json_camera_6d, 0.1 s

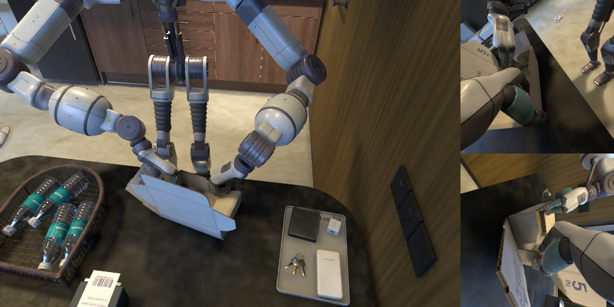R -228 152 1060, -11 99 8, 98 12 -13, 0, tips 22 49 153, 25 66 154, 9 56 78. L 0 137 1093, 17 71 68, 98 -6 -18, 17, tips 26 -34 155, 22 -88 155, 9 -54 92. Base. Camera 910, 0 -72 -70
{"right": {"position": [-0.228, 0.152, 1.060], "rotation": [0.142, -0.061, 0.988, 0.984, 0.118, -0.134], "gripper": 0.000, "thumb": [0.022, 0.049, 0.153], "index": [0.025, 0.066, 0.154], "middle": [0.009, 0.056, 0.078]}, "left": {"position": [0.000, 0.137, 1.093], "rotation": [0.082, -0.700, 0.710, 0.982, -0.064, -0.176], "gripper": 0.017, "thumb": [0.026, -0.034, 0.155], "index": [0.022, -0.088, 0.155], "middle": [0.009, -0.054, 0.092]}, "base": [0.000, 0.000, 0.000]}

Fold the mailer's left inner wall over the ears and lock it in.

{"right": {"position": [-0.229, 0.154, 1.061], "rotation": [0.140, -0.061, 0.988, 0.984, 0.120, -0.132], "gripper": 0.000, "thumb": [0.030, 0.072, 0.144], "index": [0.029, 0.044, 0.144], "middle": [0.009, 0.056, 0.078]}, "left": {"position": [0.000, 0.138, 1.094], "rotation": [0.117, -0.698, 0.707, 0.984, -0.016, -0.178], "gripper": 0.001, "thumb": [0.022, -0.041, 0.153], "index": [0.023, -0.085, 0.155], "middle": [0.009, -0.054, 0.093]}, "base": [0.000, 0.000, 0.000]}
